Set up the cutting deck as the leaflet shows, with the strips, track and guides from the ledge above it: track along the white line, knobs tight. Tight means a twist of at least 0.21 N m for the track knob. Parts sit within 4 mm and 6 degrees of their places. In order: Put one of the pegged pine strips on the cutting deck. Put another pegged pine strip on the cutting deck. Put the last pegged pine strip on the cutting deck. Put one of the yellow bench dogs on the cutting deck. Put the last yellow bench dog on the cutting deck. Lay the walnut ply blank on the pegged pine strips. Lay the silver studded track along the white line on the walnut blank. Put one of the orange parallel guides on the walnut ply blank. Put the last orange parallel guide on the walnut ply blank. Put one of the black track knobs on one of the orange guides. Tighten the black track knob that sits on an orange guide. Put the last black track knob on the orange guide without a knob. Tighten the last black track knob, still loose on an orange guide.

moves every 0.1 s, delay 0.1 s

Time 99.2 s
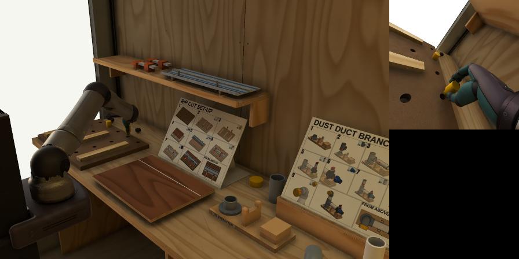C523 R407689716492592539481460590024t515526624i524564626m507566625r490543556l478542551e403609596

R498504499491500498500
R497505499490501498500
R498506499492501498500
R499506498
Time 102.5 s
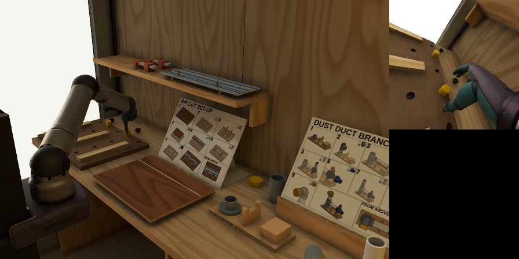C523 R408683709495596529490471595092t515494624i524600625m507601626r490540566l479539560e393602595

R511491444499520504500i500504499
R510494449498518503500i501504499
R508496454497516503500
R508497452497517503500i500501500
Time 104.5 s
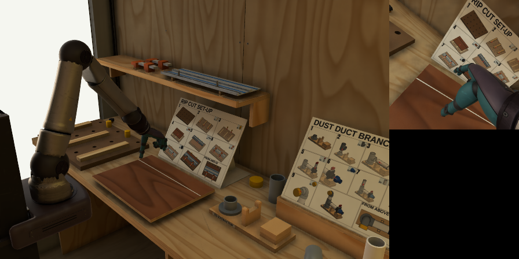C523 R451682623495600504572501569096t515488623i524606624m507606625r490540566l479539560e401564552

R556512457489503504500
R548510462490503504500
R532506474
R516502486
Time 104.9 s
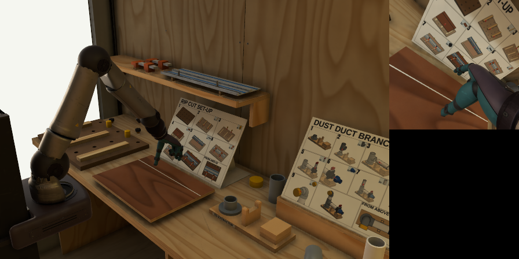C523 R467686610490599493574512566096t515488623i524606624m507606625r490540566l479539560e417567543

hold
hold
R500500499
hold
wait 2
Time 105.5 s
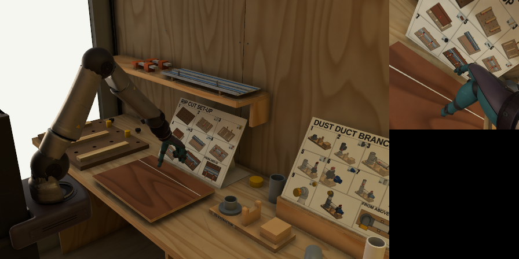C523 R470686607489599491574514565096t515488623i524606624m507606625r490540566l479539560e420568541

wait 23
Rr500500501
Ri499500500m499500500r499499514l500499504
Ri498500500m498500500r498511539l500501525
Ri498500500m498500500r495545553l497524545
Rm498500500r498565539l492558539
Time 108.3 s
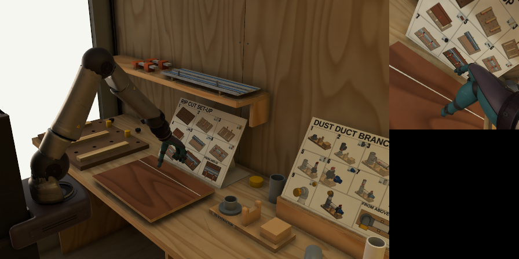C523 R470686607489599491574514565096t515488623i522606624m505606625r489542594l480537576e420568541

Rr499549517l492563517
Rr501525501l496537500
Rr501510498l500514495
R500501499l501506497
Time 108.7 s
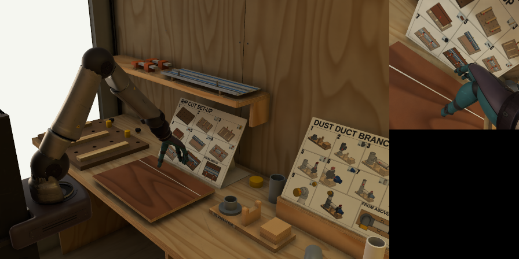C523 R470686607489599491574514565096t515488623i521606624m504606625r487601623l472599605e420568541

R502510501r500504499l500505497
R503521502
R503526503
R503526501
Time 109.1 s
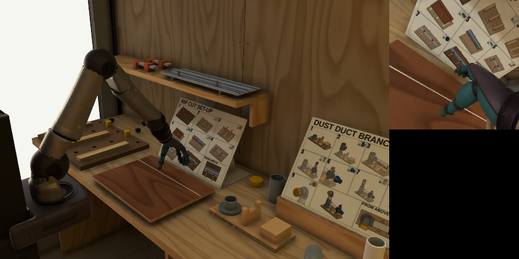C523 R470690608489599491574514565096t515488623i521606624m504606625r488607622l472602603e421569543

R501522500
R498519497
R494512494
R489507490
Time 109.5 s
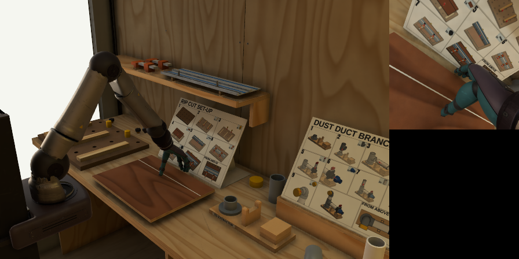C523 R470697608489599491574514565096t515488623i521606624m504606625r487607622l472602603e424572549

R484502485
R479500479
R474500476
R472500474i500497501
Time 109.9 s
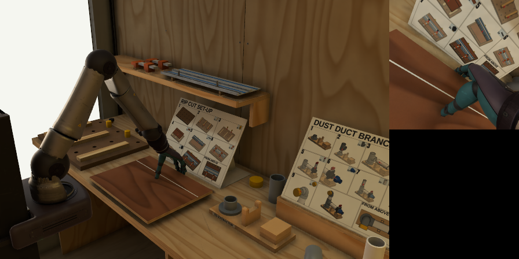C523 R465698603490599491574513565096t515488623i521608623m504608625r487607622l472602603e418570550

R472500474499500500500i500496501m500498500
R472500474
R473500474i499496502m500497501
R474498476
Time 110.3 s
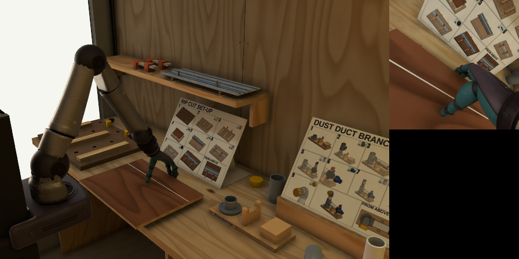C523 R457698597490599491574514565096t515488623i521607623m504607625r487607622l472603603e412567550

R480492482
R488484489i500496502
R496472496
R502461500i500496501m501498500
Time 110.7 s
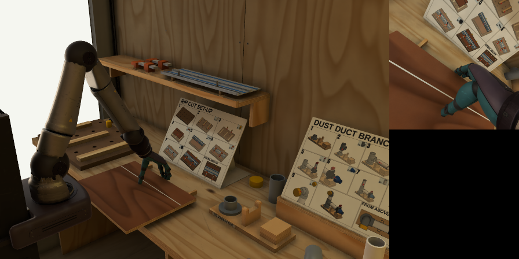C523 R451695592490599491575514565096t515488623i521605624m504606626r487607622l472603603e406564548

R504448502i500501500m501500500
R503442501i500504499m500501500
R501453500i500506498
hold
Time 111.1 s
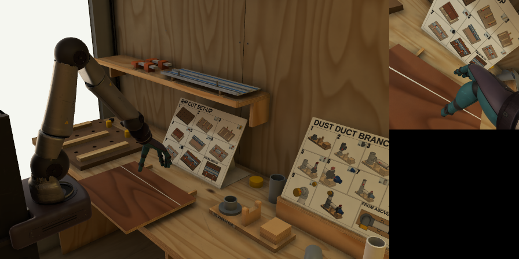C523 R452680592490599491575514565096t515488623i521603625m504605626r487607622l472603603e404559533

R499489500
hold
hold
hold
hold
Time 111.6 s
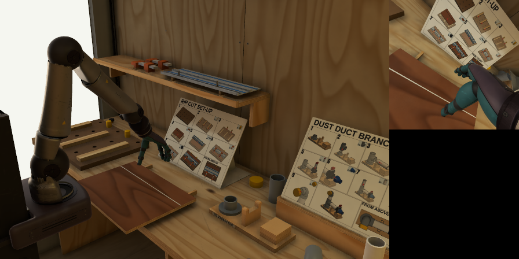C523 R452676592490599490574514565096t515488623i521606624m504606626r487607622l472603603e401558528

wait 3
B497502500
B491507500
B483513500
B476519500
B470524500
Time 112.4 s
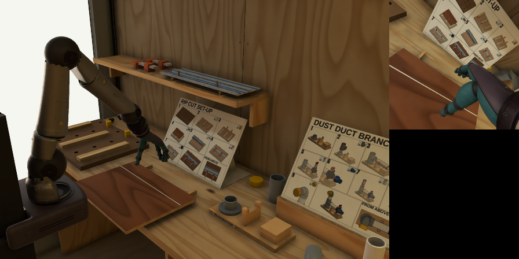C523 R448676592489599490574514565096t515488623i521606624m504606626r487607622l472603603e396558527

B464529500
B459533500
B454537500
B450540500
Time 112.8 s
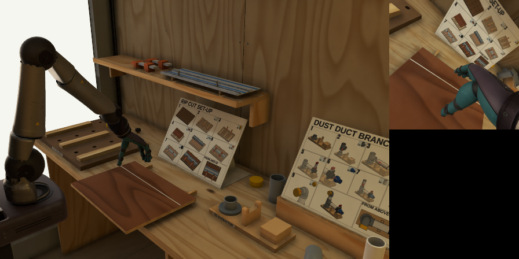C523 R430676591489599490574514565096t515488623i521606624m504606626r487607622l472603603e378558526

B447543500
B445544500
B443545500
B442546500
